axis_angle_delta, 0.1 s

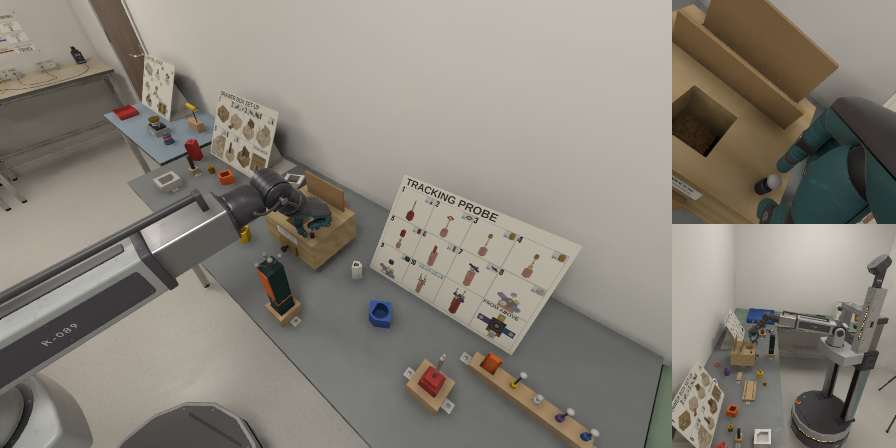R 684 -272 177, -6 4 -100, 94 -33 -7, 11, tips 15 27 122, 15 69 123, 7 36 86, -8 32 77, -18 32 69. Base. Camera 202 -598 756, 63 33 -70, 41 -91 -6

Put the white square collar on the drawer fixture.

position: 0.1 0.3 2.1; rotation: -0.08 -0.13 0.99 1.8; gripper: 1.1; index: 0.0 -0.1 0.0; middle: 0.0 0.0 0.0; ring: 0.0 0.0 0.0; little: 0.1 0.0 0.1
base: 0.0 0.0 0.0
